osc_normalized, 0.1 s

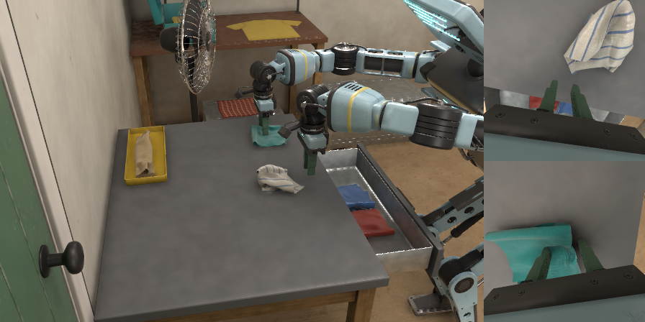R 673 -370 776, -2 1 -100, 0 -100 -1, 50. L 621 7 839, 0 1 -100, 1 -100 -1, 25. Base. Camera 982 1066 1554, -13 -84 -53, -99 17 -2

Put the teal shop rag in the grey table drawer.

[0.000, 0.000, -0.013, 0.000, 0.000, 0.000, 0.09, 0.000, 0.000, 0.000, 0.000, 0.000, 0.000, 0.54, 0.000, 0.000, 0.000]
